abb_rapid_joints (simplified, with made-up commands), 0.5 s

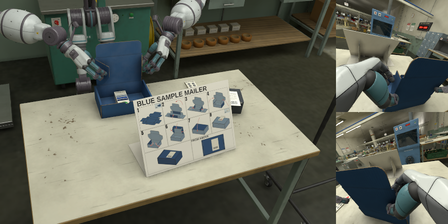R joints 53 57 -62 116 42 -31 80, 628 -81 164, 1 72 -69, 100 0 2, 28, tips 21 35 152, 30 83 154, 6 84 154. L joints 44 58 -49 115 53 -32 65, 632 129 167, 1 -72 -69, -100 0 -2, 39, tips 21 -28 153, 30 -88 155, 6 -87 154. Torso joints 532. Base. Camera 1965 -326 1019, -71 32 -62, 35 93 8
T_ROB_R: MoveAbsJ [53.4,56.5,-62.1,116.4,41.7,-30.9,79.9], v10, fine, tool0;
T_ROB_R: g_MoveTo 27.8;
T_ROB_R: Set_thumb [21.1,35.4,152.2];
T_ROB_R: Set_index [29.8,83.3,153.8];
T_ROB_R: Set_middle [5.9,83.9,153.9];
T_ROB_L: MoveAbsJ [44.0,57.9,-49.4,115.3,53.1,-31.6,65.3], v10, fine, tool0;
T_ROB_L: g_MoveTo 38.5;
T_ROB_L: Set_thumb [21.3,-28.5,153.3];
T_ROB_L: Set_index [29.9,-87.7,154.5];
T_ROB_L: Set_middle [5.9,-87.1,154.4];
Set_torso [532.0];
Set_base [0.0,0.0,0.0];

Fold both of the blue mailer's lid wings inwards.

T_ROB_R: MoveAbsJ [52.5,55.5,-61.6,117.2,39.6,-32.1,81.3], v30, fine, tool0;
T_ROB_R: g_MoveTo 16.0;
T_ROB_R: Set_thumb [22.4,43.2,151.4];
T_ROB_R: Set_index [29.7,77.2,153.0];
T_ROB_R: Set_middle [5.9,79.5,153.8];
T_ROB_L: MoveAbsJ [43.9,57.9,-49.5,115.1,53.3,-31.5,65.1], v10, fine, tool0;
T_ROB_L: g_MoveTo 38.4;
T_ROB_L: Set_thumb [21.6,-28.6,152.9];
T_ROB_L: Set_index [30.0,-87.2,154.5];
T_ROB_L: Set_middle [5.8,-86.9,155.1];
